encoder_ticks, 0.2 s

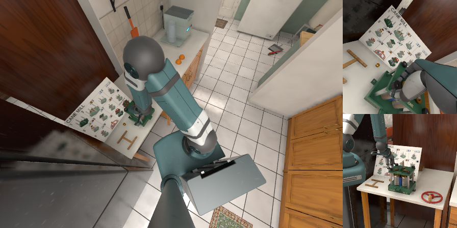R joints -34 35 136 -29 -7, 416 256 187, 6 -4 -100, 77 64 2, 17, tips 17 25 125, 15 68 125, 7 45 69. Torso joints 858. Base. Camera -2 152 929, 41 -15 -90, -35 -94 0
1659,2449,3590,1715,1972,17,17,25,125,15,68,125,7,45,69,858,0,0,2048

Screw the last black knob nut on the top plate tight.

1659,2449,3590,1715,1973,16,4,27,125,27,67,125,7,45,69,858,0,0,2048
